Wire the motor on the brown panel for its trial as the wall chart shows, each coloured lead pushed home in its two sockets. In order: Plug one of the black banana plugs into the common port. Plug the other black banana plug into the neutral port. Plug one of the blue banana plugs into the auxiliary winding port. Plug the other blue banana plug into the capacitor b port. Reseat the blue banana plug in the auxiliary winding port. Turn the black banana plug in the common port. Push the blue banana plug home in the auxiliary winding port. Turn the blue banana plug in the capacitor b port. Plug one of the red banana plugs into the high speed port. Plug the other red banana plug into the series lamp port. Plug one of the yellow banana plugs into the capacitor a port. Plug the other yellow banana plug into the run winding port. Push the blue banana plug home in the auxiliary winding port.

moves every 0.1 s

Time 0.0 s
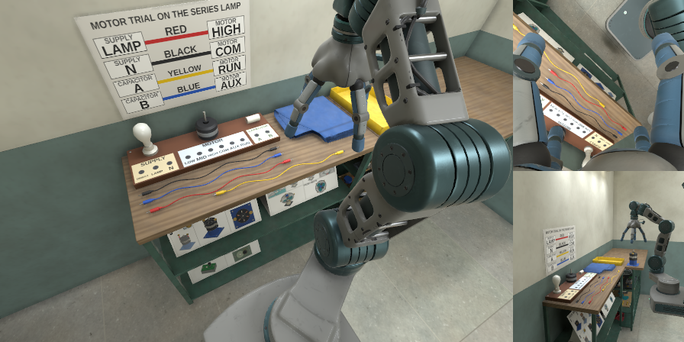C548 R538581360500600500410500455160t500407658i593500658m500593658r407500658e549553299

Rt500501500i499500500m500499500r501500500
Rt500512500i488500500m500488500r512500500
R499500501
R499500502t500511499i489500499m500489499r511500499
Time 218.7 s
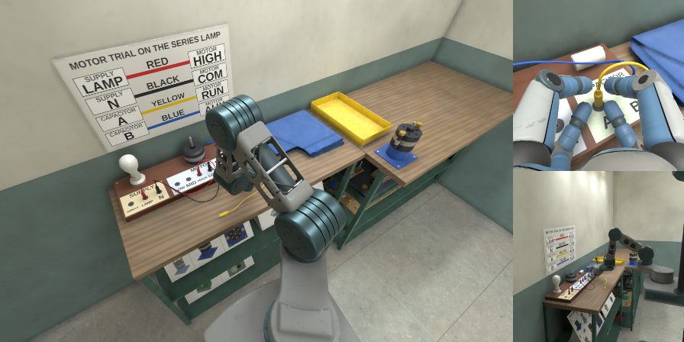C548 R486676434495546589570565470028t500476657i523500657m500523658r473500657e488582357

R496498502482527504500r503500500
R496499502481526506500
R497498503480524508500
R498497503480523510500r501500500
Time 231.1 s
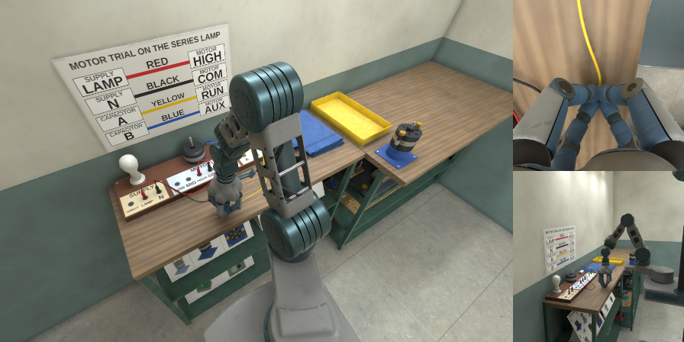C548 R472683369491599494478492403003t500491656i509500655m500514657r488500657e504558341

R501482504505495492500t500513492m500476485r525500484
R502482506507493490500t500512493i482500488m500479487r523500486
R503483509508491488500t500513492i479500486m500476485r525500484
R503484510509490487500
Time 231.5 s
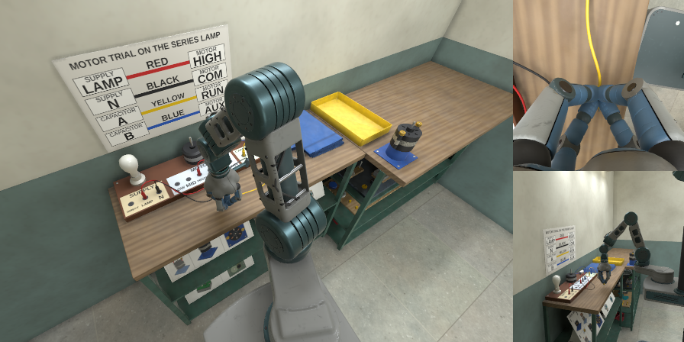C548 R474675372504600503487504401003t500491655i509500655m500514657r488500657e502556334

R503485512510490488500
R504486513511489488500
R504488515511489489500
R503489515511489489500
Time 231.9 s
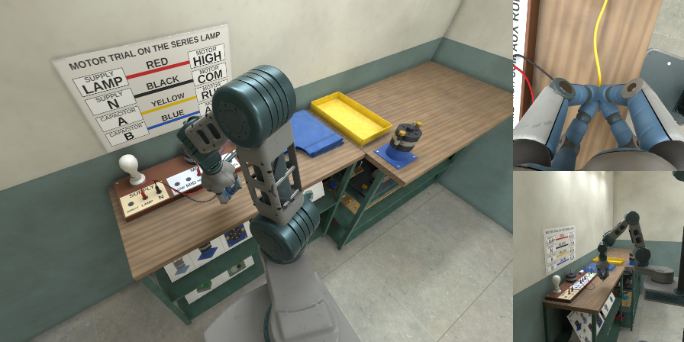C548 R476669378518596520504520402003t500491655i509500655m500514657r488500657e499555330

R504491516511488490500
R504492517512488490500
R505493518512488491500
R504494518512487492500
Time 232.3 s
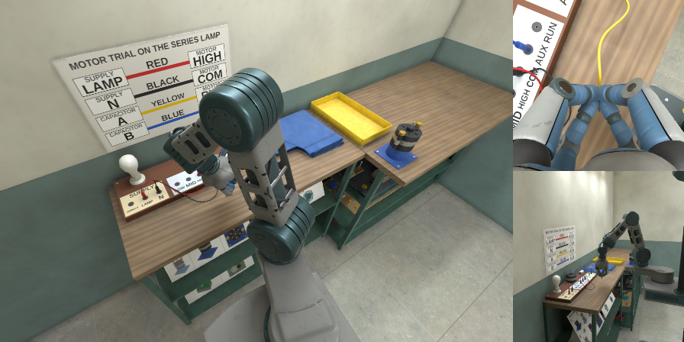C548 R478665386526588539524533409003t500491655i509500655m500514657r488500657e495556328

R503495518512487493500
R503496518512487494500
R503496519512486495500e498505502
R503497520512486495500e500506504
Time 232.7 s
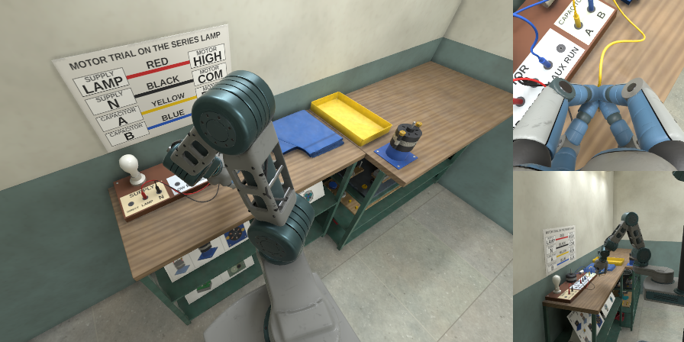C548 R479663394524578558544545422003t500491655i508500655m500514657r488500657e493557328

R503498520512486496500e499507505
R501499519512485497500e499508505
R501500519512485498500e500509506
R501500519512485498500e499512507
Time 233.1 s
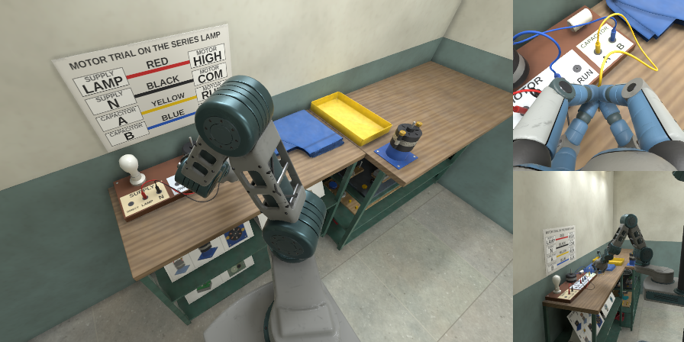C548 R479662403513565575561554442003t500491655i508500655m500514657r488500657e492560330

R500501520511484499500e501513509
R499502520511484500500e504517510
R500503520511484501500e509519511
R499504520510483501500e509520514
